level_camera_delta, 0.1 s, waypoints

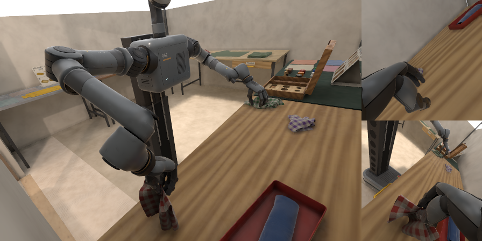R -105 419 376, -6 99 -8, 63 11 77, 0, tips 17 38 122, 24 54 125, 6 52 125, -13 48 121. L 402 465 989, 8 99 -12, -61 14 78, 40, tips 16 -18 123, 26 -75 125, 6 -75 124, -15 -75 121. Base. Camera 1379, -5 47 88, 99 11 0

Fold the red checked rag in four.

R501500500500501500500t503523490i499484493m500492496r500500500 L500500500500500500501t500500500i500500500m500500500r500500500
